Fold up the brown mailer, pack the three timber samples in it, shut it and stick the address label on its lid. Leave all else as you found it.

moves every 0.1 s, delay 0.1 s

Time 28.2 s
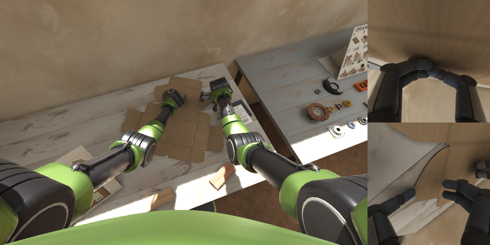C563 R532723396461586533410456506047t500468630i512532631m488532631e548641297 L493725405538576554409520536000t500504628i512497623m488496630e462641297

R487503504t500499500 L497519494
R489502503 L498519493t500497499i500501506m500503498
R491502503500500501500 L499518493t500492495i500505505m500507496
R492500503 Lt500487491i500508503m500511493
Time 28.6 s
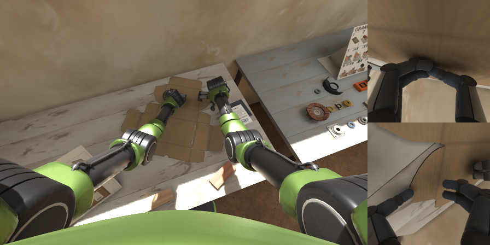C563 R530722396462586533410458506052t500463629i512532631m488532631e547640298 L493725405538576553409520536000t500504627i512498622m488497630e462640298

R492498503t500504501 Li500507503
R490494503t500505501
R489491503t500507500 Lt500489492
R488487504t500509499 Li500505505
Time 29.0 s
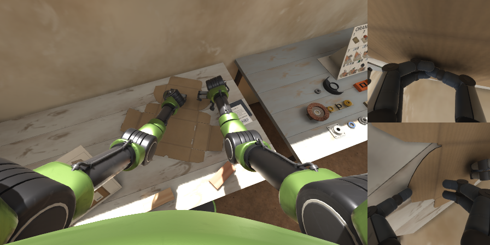C564 R529721396462586533410458507056t500459631i512532631m488532631e546640297 L494725405537576553409520536000t500502627i512500620m488499629e462640297

R487485504t500512498 L495517493
R485484505t500514497
R483485505t500515496
R484490504t500517496
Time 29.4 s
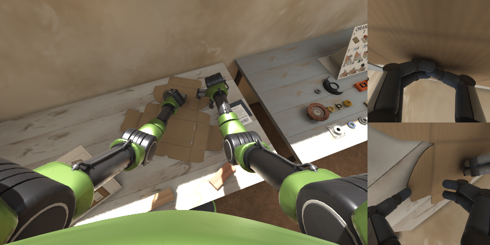C564 R528716396462586533410458507056t500459631i512532631m488532631e546641297 L493725405537576553409520536000t500502626i512502619m488499629e461640297

Rt500518495 Lt500490493m500508495
R489500503t500518495 Li500502507m500507495
R492502502t500518495
R501498500t500517496
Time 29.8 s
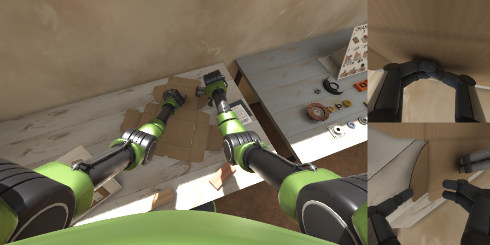C563 R527713397463587533409459506049t500466628i512532631m488532631e545641297 L493726405537576553409520536000t500502626i512502619m488499629e461640298

R511495497
R521501495t500508499
R526510494t500502501
R523524495t500493503 Lm500508495
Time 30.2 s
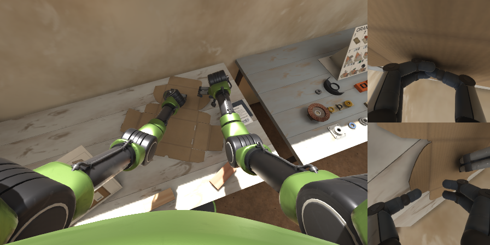C564 R534714395461586533410457506036t500479626i512532631m488532631e549643294 L494725404537576553409520536000t500502626i512502619m488499629e463640297

R514533497t500489504
R503529500t500489503
R495519502t500493501
R493508502
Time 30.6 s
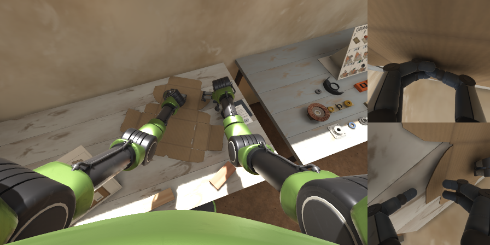C564 R535722395460586533410456506047t500468630i512532631m488532631e550642295 L494725404537576553409520536000t500502626i512502619m488499629e462640297

hold
hold
hold
R489502503
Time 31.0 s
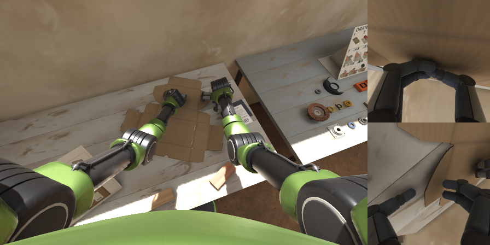C564 R534723395461586534410457506047t500468629i512532631m488532631e549641296 L494725405537576553409520536000t500502626i512502619m488499629e462640297

R478502506
R469501508500499500500t500498502
R468501508 L496515491
R476501506 L492505484
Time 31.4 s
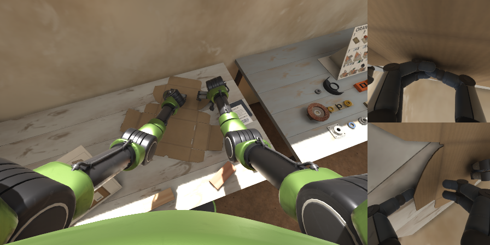C564 R527722397461586533410457505048t500467629i512532631m488532631e546639299 L494725404537576553409520536000t500502626i512502619m488499629e462640297

R486502503 L488493475501499500500
Rt500498501 L484481467t500492494i500502506m500506496
L485476455503499499500t500494496i500499506m500504497
Rt500496502 L487477439504500498500t500497498i500497506m500501499
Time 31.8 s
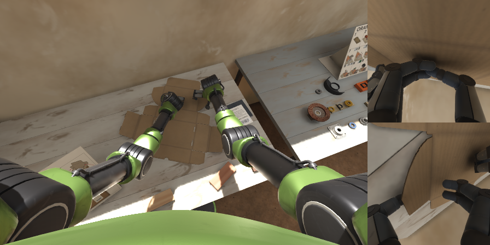C564 R524722397461586533410457505047t500468629i512532631m488532631e544638299 L490721394537576553408520535000t500503628i512503623m488498629e457648281

L489488422505500498500t500498499i500496506
L489494413505500498500t500498499m500501500
L490496411506500499500t500499499i500495506
L490497411506500499500t500500499i500494506m500500499
